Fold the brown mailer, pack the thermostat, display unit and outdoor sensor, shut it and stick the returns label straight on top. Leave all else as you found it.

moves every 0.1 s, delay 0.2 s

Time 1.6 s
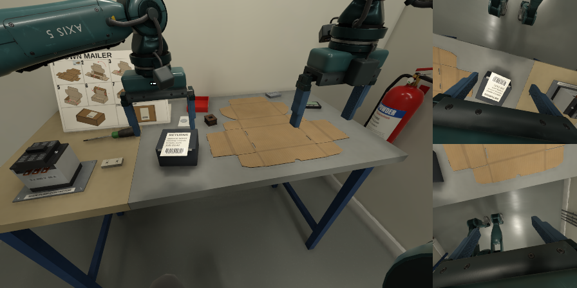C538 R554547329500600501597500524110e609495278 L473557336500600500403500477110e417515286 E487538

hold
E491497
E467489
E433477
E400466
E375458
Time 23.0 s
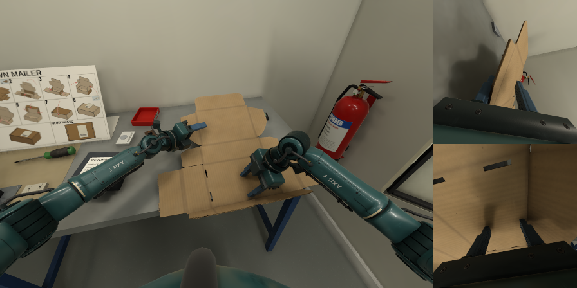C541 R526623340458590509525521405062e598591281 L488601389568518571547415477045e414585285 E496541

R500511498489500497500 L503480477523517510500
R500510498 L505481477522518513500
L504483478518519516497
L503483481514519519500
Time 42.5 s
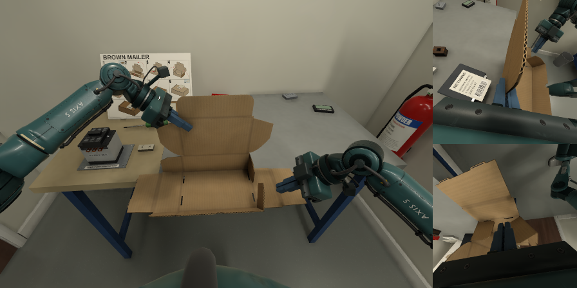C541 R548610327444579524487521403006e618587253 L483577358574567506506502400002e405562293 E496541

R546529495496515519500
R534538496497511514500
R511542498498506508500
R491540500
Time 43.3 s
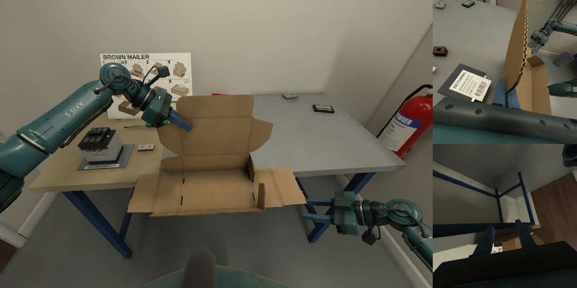C541 R571633325426555539455502411044e612595229 L483577358574567506507502400002e405562293 E496541

R499500500
R488495500
R475488500500500500512
R472477498
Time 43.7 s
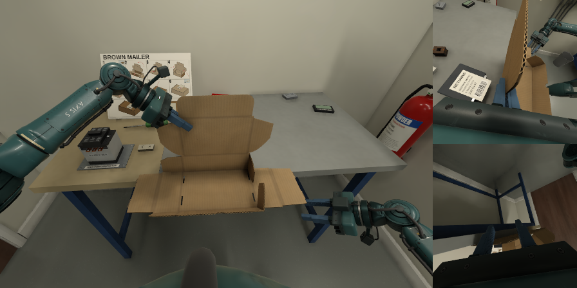C541 R570633325426555538455502411044e612595229 L483577358574567506507502400002e405562293 E496541

R475469496500500500529
R475468494e504496498
R470472493500499501534e501499501
R469477494500497501500e500501506
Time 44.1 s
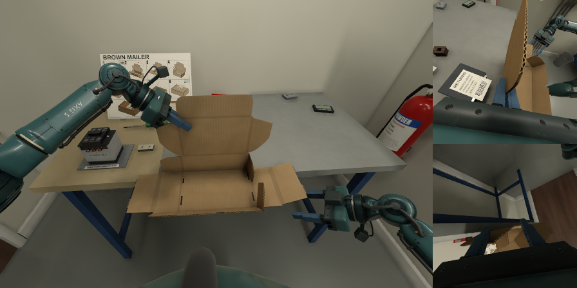C541 R560623324427555540454503411070e613594228 L482577358574567507507502400002e405562293 E496541

R470481496502494500527
R467488500506487501500
R466494504510480501500
R465496506510482500500
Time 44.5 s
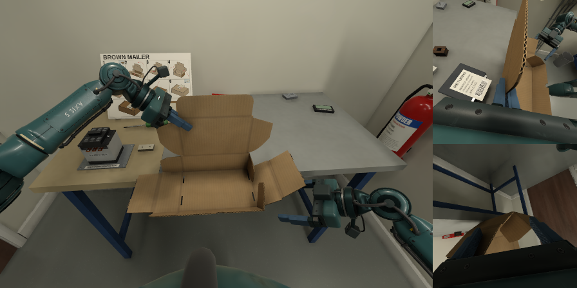C541 R549614321425555537457503410101e614594230 L482577358574567506507502400002e405562293 E496541

R466494507509489498500
R473495514509492495500
R484488523513493493500
R488487524514495486500e493500534
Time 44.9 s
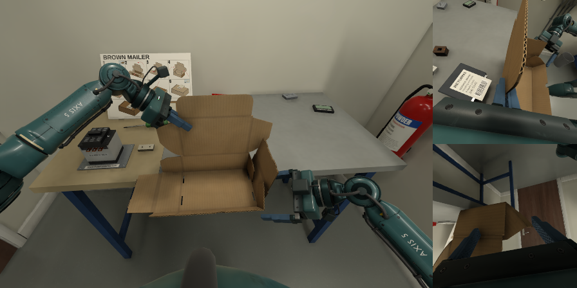C541 R533611323418551527479518404110e611597241 L482577358574567507507502400002e405562292 E496541

R485489520513498479497e492498538
R481495512509499473500e488496543
R480501505505499470493e481496548
R483507502501496469500
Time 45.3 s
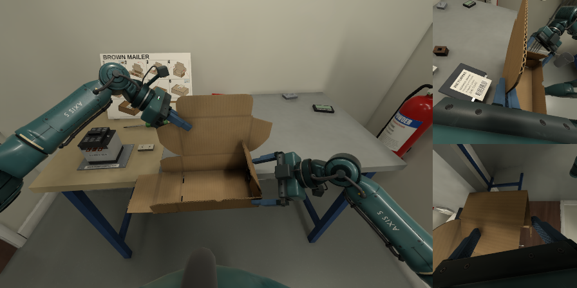C541 R527606332430564533493539408107e608598255 L482577358574567507507502400002e405562292 E496541

R488513501497493469497
R497516501492490470500
R503516500489486473500
R508514500489482476500e486477535
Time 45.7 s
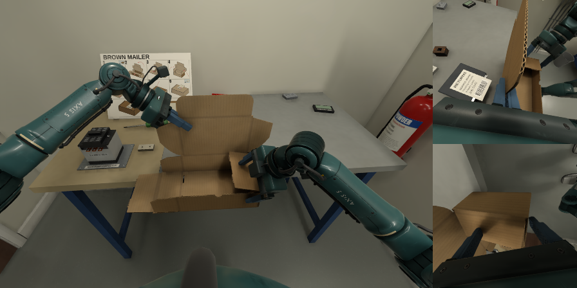C541 R522609333463588530517538409100e599595275 L482577358574567507507502400002e405562293 E496541

R511511501492479478509e497467533
R514506504498475481500e508461526
R516502508503472485500e511468516
R515501511504470490500
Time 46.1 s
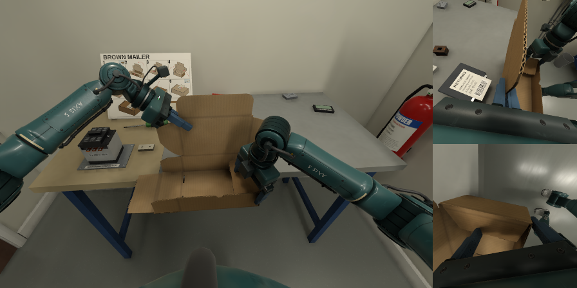C541 R524612333488598513546518413103e593585291 L483577358574567507508502400002e405562293 E496541

R512501514505469492495
R509501518505469493500
R506502520505469493486
R504503521506469493500
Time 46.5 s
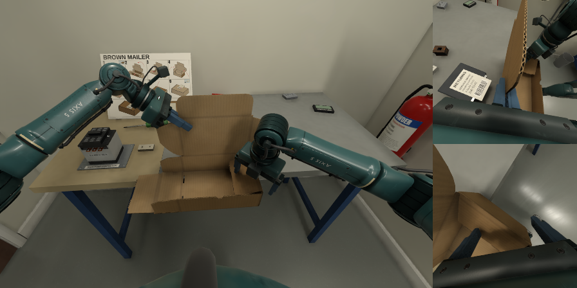C541 R530612337499598518584511447104e597574296 L483577358574567507508502400002e405562293 E496541

R501504522507470493477
R497506522512474493500
R495509520517479494462
R497515517519488496500
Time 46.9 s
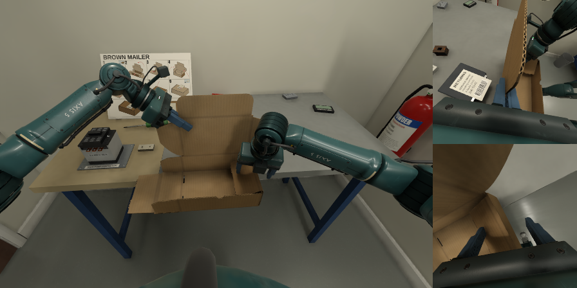C541 R531613345499597525599505484085e598570297 L483577358574567507508502400002e405562293 E496541

R500521515517496499469
R504518510511500500500
R507510505505501500460
R505504502502500500460
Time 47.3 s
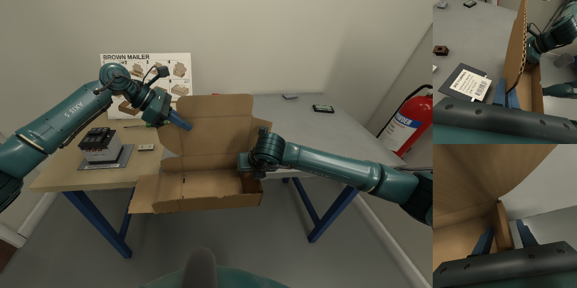C541 R530619352497587549600500505045e600572295 L483577358574567507508502400002e405562293 E496541

R507504502500501499500
hold
hold
hold
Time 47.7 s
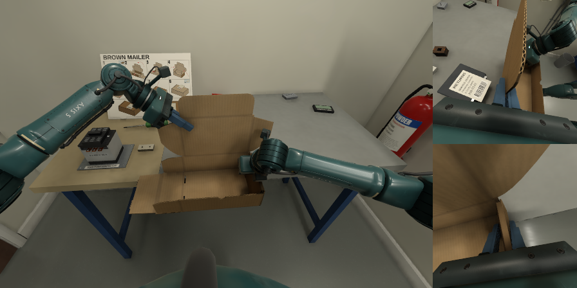C541 R530619353494585552600503506017e601573293 L483577358574567507508502400002e405562293 E496541

hold
L500501502500500500500
hold
hold
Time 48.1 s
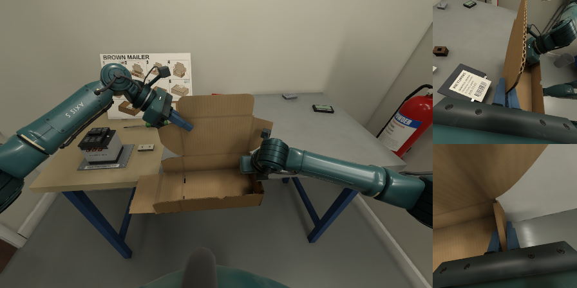C541 R531619353496585552600500507009e602572293 L483577358574567507508502400002e405562293 E496541

hold
hold
L500501500500500500520
hold
R501506501
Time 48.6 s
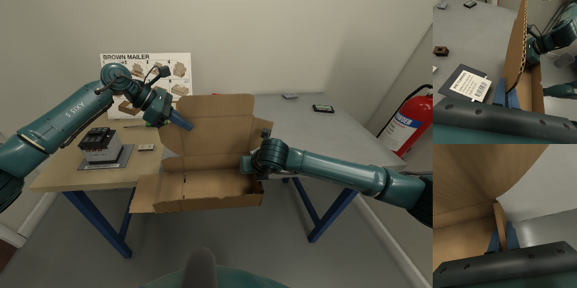C541 R531619353496585553600500507009e602572293 L483577358574567507508502400002e405562293 E496541

hold
L497500501499501500500
L489496499498501500500
L478490498498501500500
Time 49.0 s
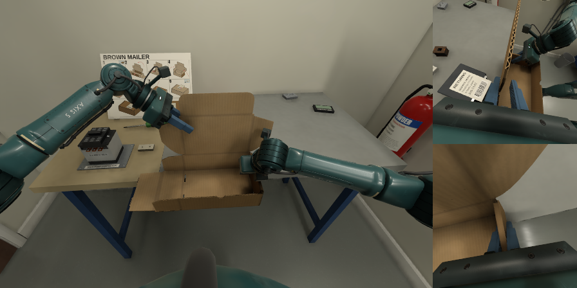C541 R532619353497585553600500506009e602572293 L483577358574567507508502400022e405562292 E496541

L464483498501502500500
L454482499504503500500
L448494500507504499500
L447511502510506499478
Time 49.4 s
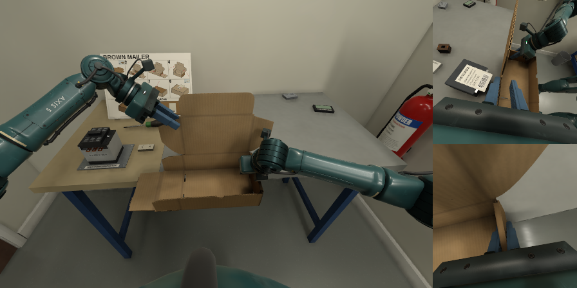C541 R531619353497585553600500506009e602572293 L472572357574567505505502400022e401560291 E496541

L454527503513508499500
L465538504517510499500
L479549506519511499500
L490555507520512499500
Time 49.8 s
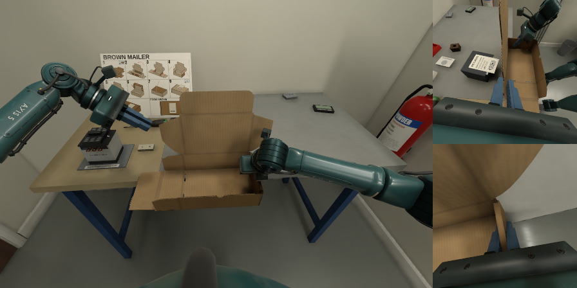C541 R532619353497585552600500506009e602572293 L451578357576564509496519402005e392562283 E496541

L496556508519511499500
L498555508516509499500
L503550508509506499500
L511541507504503500500
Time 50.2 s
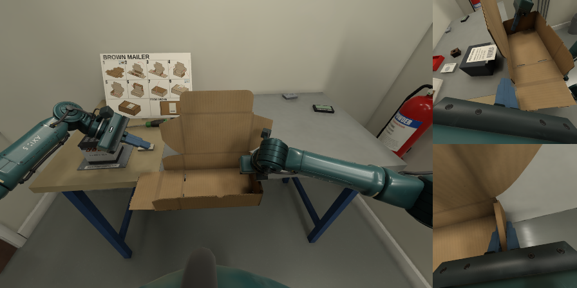C541 R532619353497585552600500506009e602572293 L447597360579560514483542411000e393572278 E496541

L526524504
L534509499504501502500
L528501488515503504500
L515501477525505507500
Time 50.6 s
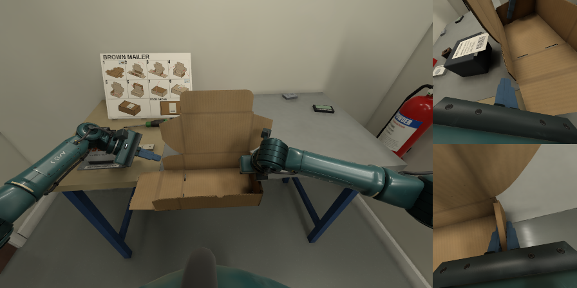C541 R532619353497585552600500506009e602572293 L454614362580558515479551417000e399578279 E496541

L508500471530507508500
L509500470530508509500
L518501473528508513500
L528500477527508515500
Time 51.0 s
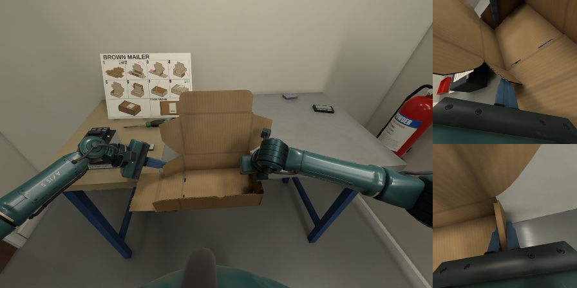C541 R532619353497585553600500507009e602572293 L461614353576558530466574442000e392582268 E496541

L536499486526508516500
L539500497524508515500
L539499511518506512500
L535500520511503507500
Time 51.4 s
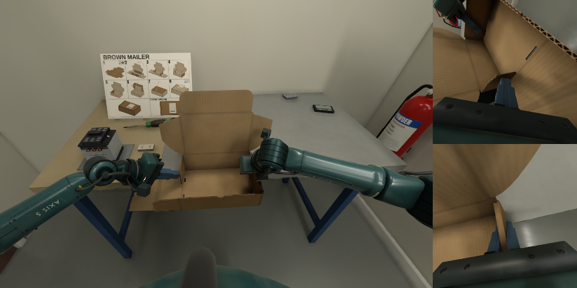C541 R532619353497585553600500506009e602572293 L472614344567559545444580477000e388583261 E496541

L525500521505501503500
L515501517501500501500
L507501510
L502501504
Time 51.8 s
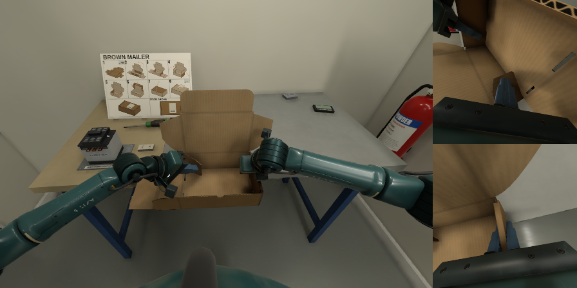C541 R532619353497585552600500505009e602572293 L485614351563558551436577491000e397588269 E496541

hold
hold
hold
hold
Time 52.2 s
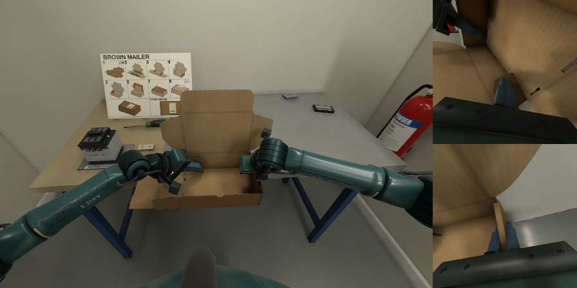C541 R532619353497585553600500505009e602572293 L486614353563558551436577491000e400588271 E496541

L500501502
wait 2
L498500500
L491500495
L483501489498500500500
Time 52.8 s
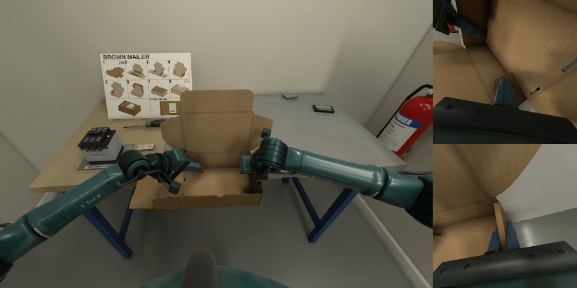C541 R532619353498585553600500505009e602572293 L486614353563558551436577491000e400588271 E496541

L478502487492500500500
L475501489487500500500
L475500491487500500500
L474501490488500500500
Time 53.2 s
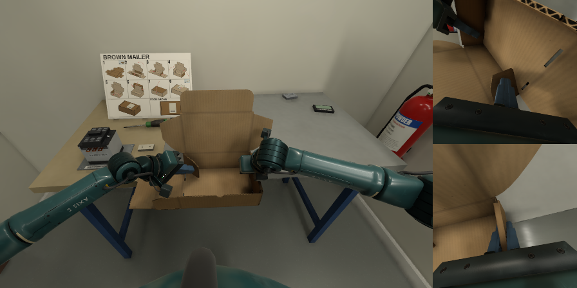C541 R532619353498585553600500505009e602572293 L480614349563561548436576487000e394586267 E496541

L468501482486499500500
L462501471484498500500
L458501463482498499500
L459500460481498498500
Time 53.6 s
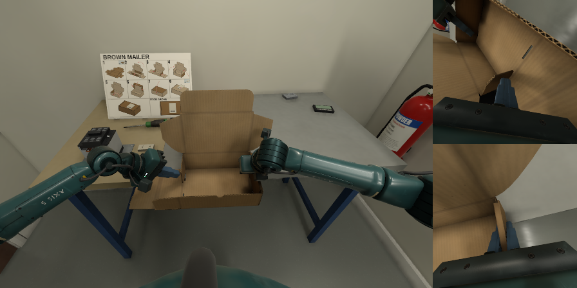C541 R532619353497585553600500505009e602572293 L468614344563569536437572473000e388580264 E496541

L467501458483499499500
L479502457488500499500
L496503459494500500500
L512503466498500500500
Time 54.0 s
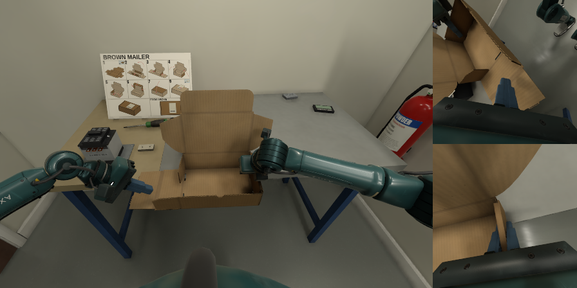C541 R532619353497585553600500505009e602572293 L452614327563575520439564454000e377571252 E496541

L527502484499500500500
L533500505
L524498526498500500500
L511498539497500501500
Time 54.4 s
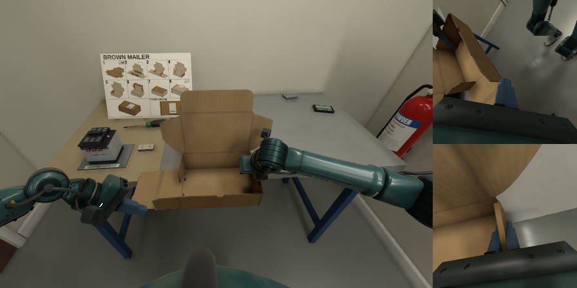C541 R532619353497585553600500505009e602572293 L453615313563576516439562450000e374568246 E496541

L512498541496500501500
L522499536495500501500
L533499526493500501500
L540500514493499502500
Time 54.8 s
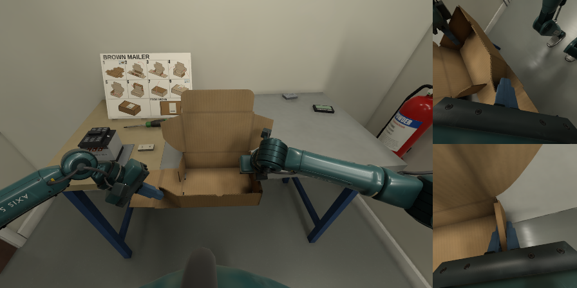C541 R532619353498585553600500504009e601572293 L463614326563576513439559448000e382576260 E496541

L541501499495499502500
L539501487
L529501483499500500500
L519501485
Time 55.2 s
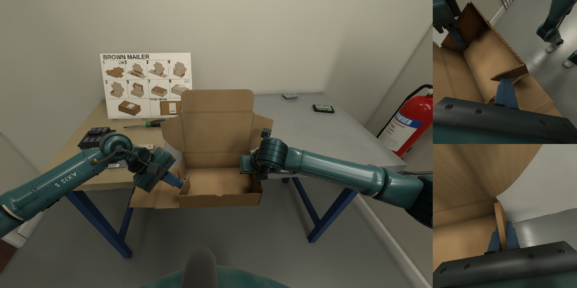C541 R532619353497585553600500505009e602572293 L478614332561579506438553442000e394580274 E496541

L509501492
L504501497
hold
hold
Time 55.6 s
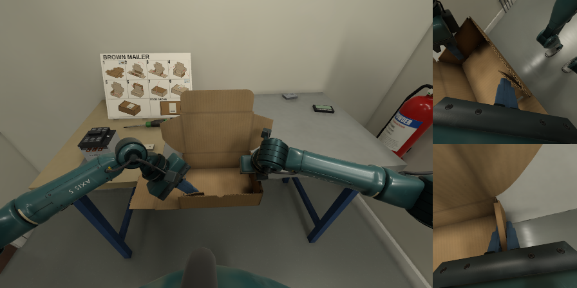C541 R532619353497585553600500506009e602572293 L487614327561579505438552442000e397581275 E496541

hold
hold
L493500508
L485500515
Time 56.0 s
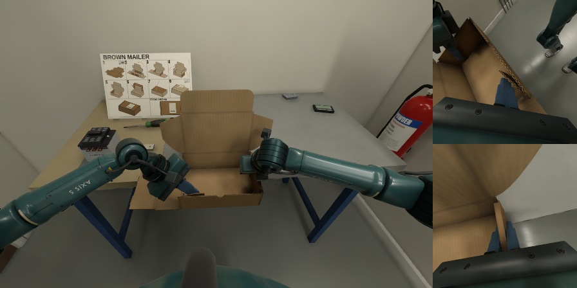C541 R532619353497585553600500506009e602572293 L487614327561579505438552442000e397582275 E496541

L478499517
L476499514
L475499511
L474500507501499499500
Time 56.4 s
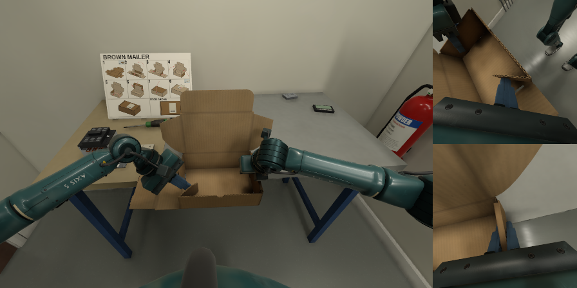C541 R532619353497585553600500506009e602572293 L480614332561579505438552442000e396580275 E496541

L466499504503493496500
L457499501505486493500
L449501496506483491500
R500506499 L447504491507484491500
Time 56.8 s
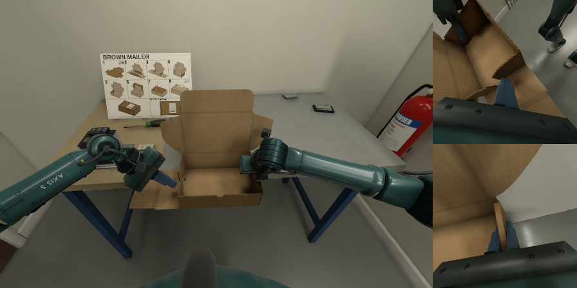C541 R532619353497585553600500505009e602572293 L470613334563577509441555441000e390578269 E496541

L447508487506487491500
L449511484505489491500
L450514484505490492500
L454519485504491493500
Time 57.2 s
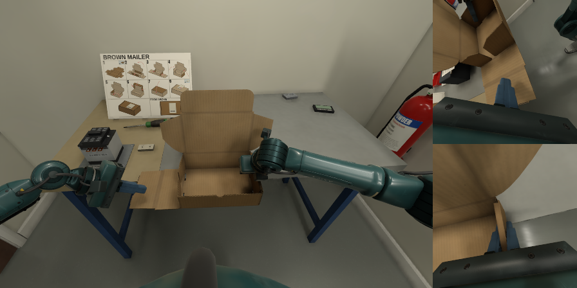C541 R532619353498585553600500505009e602572293 L445615330569565533466568435000e376572247 E496541

L469534491502494495500
L488547497501498498500
L512542501
L529526504
